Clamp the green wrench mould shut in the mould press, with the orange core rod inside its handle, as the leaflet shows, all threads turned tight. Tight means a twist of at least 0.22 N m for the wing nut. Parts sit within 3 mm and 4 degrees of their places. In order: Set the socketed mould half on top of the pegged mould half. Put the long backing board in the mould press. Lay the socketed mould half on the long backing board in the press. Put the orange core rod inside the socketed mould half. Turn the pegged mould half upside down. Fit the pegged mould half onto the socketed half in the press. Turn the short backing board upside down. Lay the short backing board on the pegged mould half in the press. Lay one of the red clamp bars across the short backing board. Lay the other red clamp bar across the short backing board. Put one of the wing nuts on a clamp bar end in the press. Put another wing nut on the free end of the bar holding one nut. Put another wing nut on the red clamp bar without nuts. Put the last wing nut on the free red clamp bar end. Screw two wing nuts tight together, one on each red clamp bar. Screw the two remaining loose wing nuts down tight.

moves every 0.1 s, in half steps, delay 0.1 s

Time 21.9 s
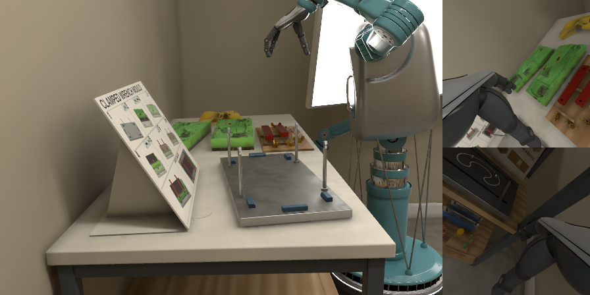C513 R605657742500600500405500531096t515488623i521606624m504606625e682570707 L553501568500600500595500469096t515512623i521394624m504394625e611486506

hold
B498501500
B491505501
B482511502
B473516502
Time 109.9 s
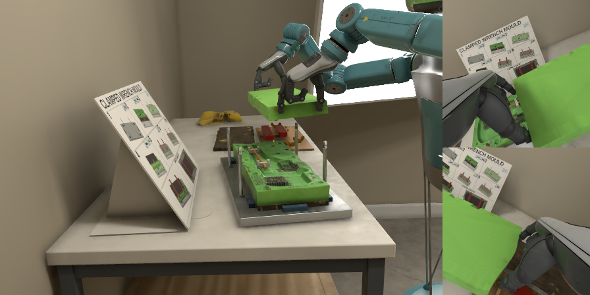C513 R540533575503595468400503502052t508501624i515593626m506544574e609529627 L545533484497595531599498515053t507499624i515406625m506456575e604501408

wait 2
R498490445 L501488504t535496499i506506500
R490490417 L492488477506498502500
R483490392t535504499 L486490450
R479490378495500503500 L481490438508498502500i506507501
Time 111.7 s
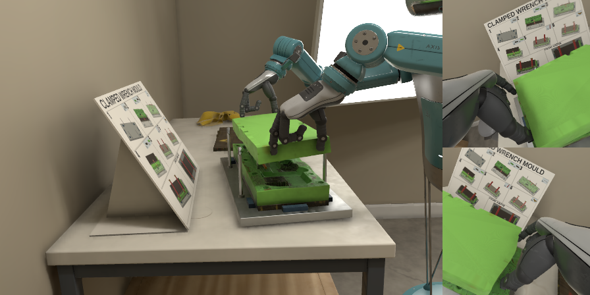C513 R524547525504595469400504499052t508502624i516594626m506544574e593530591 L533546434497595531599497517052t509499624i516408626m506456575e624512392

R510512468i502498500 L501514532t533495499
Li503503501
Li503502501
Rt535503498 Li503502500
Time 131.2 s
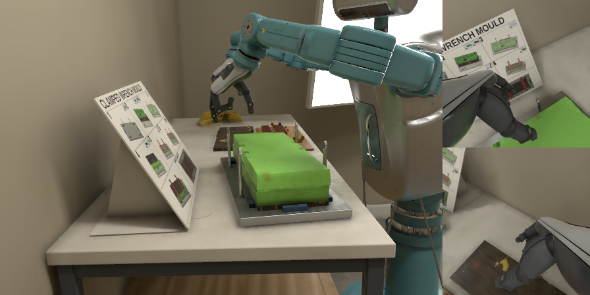C513 R505537610520591465402521499054t516500625i515594627m506544574e582509659 L506537501520592533598479501053t515500624i515406626m506456575e558502424

R540500600501502490500m500500498 L526500600501504490500
R540502602500504487500 L528500601501502490500
R538502602500504487500 L527502602502502488500
R538500600502502488500t500501500 L527502602502504488500
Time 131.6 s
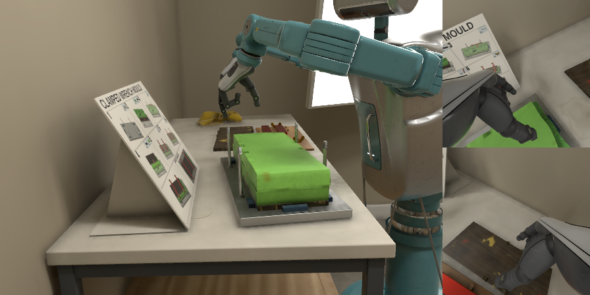C513 R514537632527589464404529501057t516500625i515599626m506544573e592510664 L512537523528590533596471499053t515500624i515406626m506456575e548498439

R540500600501502490500 L527500602501504490500e471484587
R540500600501502490500 L528500601501504490500e477486589
R540502600502504488500 L528500601499502489500e482490593
R539504598502504488500 L526504598501502490500e486498592
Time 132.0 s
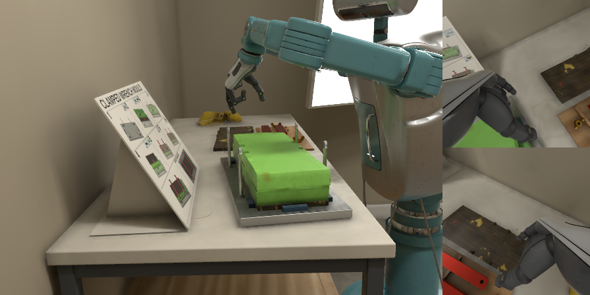C513 R523537654533587463407536503056t516501625i515599626m506544572e597511666 L518537546536587532593463496053t515500624i515406626m506456575e541496458

R537512591501502490500 L523514589500502492500e491506583
R532522581500502492500 L522524578500504492500e495512570
R524540564502502492500 L517542562502502494500e496520555
R518560545502502494500 L511560545501500496500e496526539
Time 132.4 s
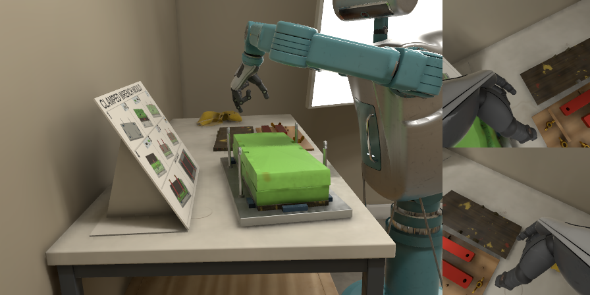C513 R531540673538584462410543505056t516501625i515599626m506544572e597511666 L524540565543585531590456495053t515500624i515406626m506456575e539497477

R509580526501500496500 L507578525
R503594511 L503590511
R501588502i500501500 L499586502
R500568500 L500568500
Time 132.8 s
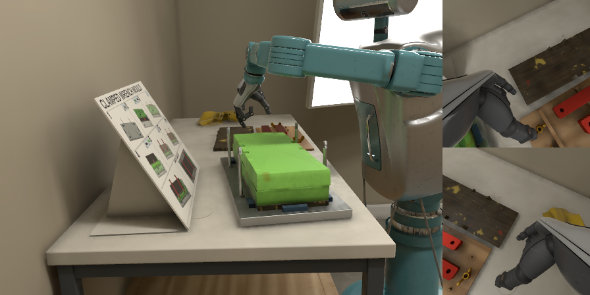C513 R534556680541583462411546506056t516501625i515599626m506544572e598515667 L526556572545584531589454495053t515500624i515406626m506456575e538504482

R500538500 L501538498
hold
Ri500497500m500500502
hold
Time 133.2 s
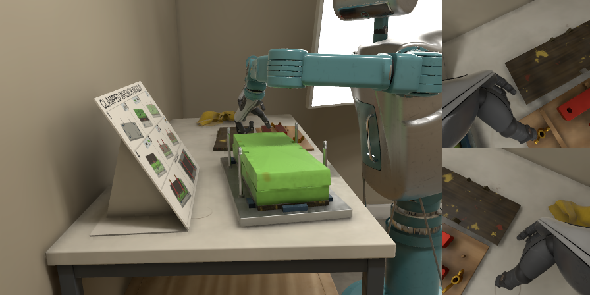C513 R534566680541583462411546506056t516501625i515600626m506544572e600518667 L526565572545584531589455494053t515500624i515406626m506456575e537510482

Ri500497500
Ri499497500 L500500500
R502508486t500501500i499500500 L506512495501502498500
R504522466502500501500t499500500 L512528487
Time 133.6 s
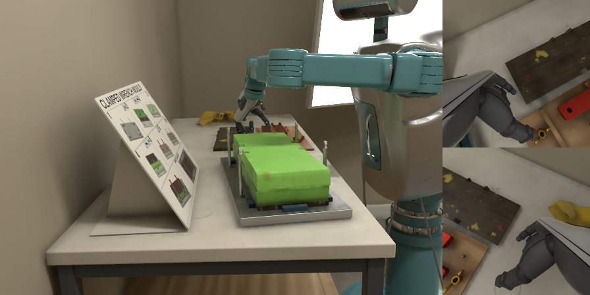C513 R534566680541583462411546506054t516501625i515596626m506544574e600518667 L526565572545584531589455494053t515500624i515406626m506456575e537510482

R505534464i500501500 L512540489
R503540476t500501500m500500499 L504540499
R500532485t500501500 L503530511e501510511
R498514485 L502512515
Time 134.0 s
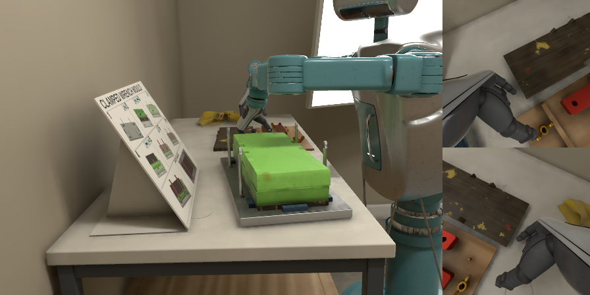C513 R535572674540584463411546506054t515501625i515596626m506544574e604519668 L528572570546583531588454493053t515500624i515406626m506456575e537514480

R500510481m500500499 L503508518
R500510481499500496500 L500508519
R501508484 L502506520i501497499
R501508484 L503506518i501495499
